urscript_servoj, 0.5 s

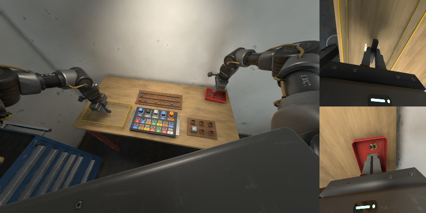R joints 90 51 -124 65 -55 10 -138, 564 -562 46, 8 -5 -100, 92 -39 10, 4. L joints 92 22 -126 78 -55 8 35, 583 249 35, 0 0 -100, 92 -39 0, 13. Torso joints 879. Base. Head -14 56. Camera 120 -18 652, 54 -14 -83, -24 -97 0
servoj([1.5791, 0.8912, -2.1710, 1.1345, -0.9573, 0.1679, -2.4161]) # right
rq_move(246) # right
servoj([1.6025, 0.3856, -2.2038, 1.3688, -0.9646, 0.1448, 0.6143]) # left
rq_move(224) # left
set_torso([0.879])
set_base([0.000, 0.000, 0.0000])
set_head([-0.2450, 0.9763])

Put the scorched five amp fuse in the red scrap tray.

servoj([1.5647, 0.8831, -2.1799, 1.0815, -0.9430, 0.1924, -2.4463]) # right
rq_move(255) # right
servoj([1.6041, 0.3855, -2.2032, 1.3704, -0.9663, 0.1451, 0.6156]) # left
rq_move(255) # left
set_base([0.000, 0.000, -0.0004])
